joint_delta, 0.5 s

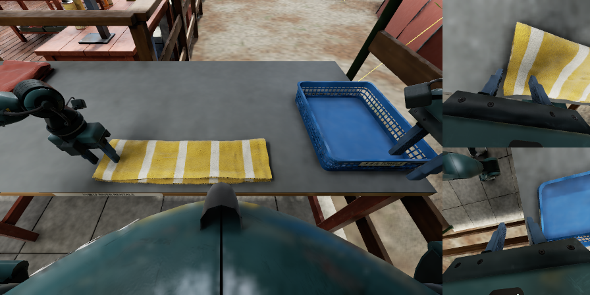R joints 108 90 -92 133 -78 102 -45, 291 -346 960, -1 0 -100, 100 1 -1, 45. L joints 90 73 -104 111 -91 73 -142, 397 334 814, 0 -10 -100, 0 -100 10, 55. Torso joints 321. Base. Head 0 52. Camera 104 0 1242, 62 0 -79, 0 -100 0

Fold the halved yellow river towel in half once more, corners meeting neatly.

L492500497502490488503500 B500500500
